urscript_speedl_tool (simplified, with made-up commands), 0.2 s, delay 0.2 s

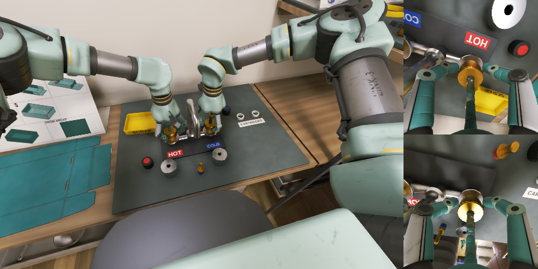R 35 462 431, 0 100 -1, 100 0 -8, 51, tips 0 -34 147, 29 17 146, -29 16 146. L -121 461 390, 0 100 0, -46 0 -89, 50, tips 0 33 146, 29 -16 146, -29 -17 146. Base. Head -14 51. Camera 1442, 0 78 63, 100 0 0

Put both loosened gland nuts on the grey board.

right: speedl(in_tool([-0.003, -0.001, 0.002, -0.02, 0.02, 2.03]), a=5)
right: rq_move(159)
right: set_thumb([0.000, 0.000, 0.000])
right: set_index([0.003, 0.005, 0.000])
right: set_middle([0.000, 0.000, 0.000])
left: speedl(in_tool([0.002, 0.002, 0.001, -0.01, -0.01, 2.01]), a=5)
left: rq_move(161)
left: set_thumb([0.000, 0.000, 0.000])
left: set_index([0.004, -0.005, 0.000])
left: set_middle([0.000, 0.000, 0.000])
set_base([0.000, 0.000, 0.00])
set_head([0.00, 0.00])
